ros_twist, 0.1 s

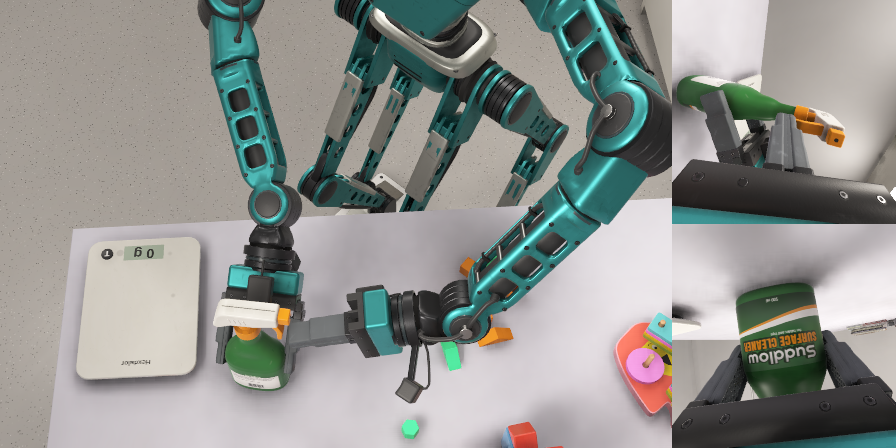R 630 213 64, 73 48 -49, -55 83 0, 82. L 591 265 159, 70 -69 -21, 15 -14 98, 0. Camera 866 632 1223, -35 -36 -87, -68 73 -3

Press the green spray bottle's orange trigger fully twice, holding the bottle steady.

right_twist: {linear: {x: -0.005, y: 0.009, z: -0.001}, angular: {x: -0.06, y: -0.07, z: 0.00}}
right_gripper: {position: 0.065}
left_twist: {linear: {x: 0.030, y: -0.045, z: -0.002}, angular: {x: 0.00, y: 0.00, z: 0.00}}
left_gripper: {position: 0.000}
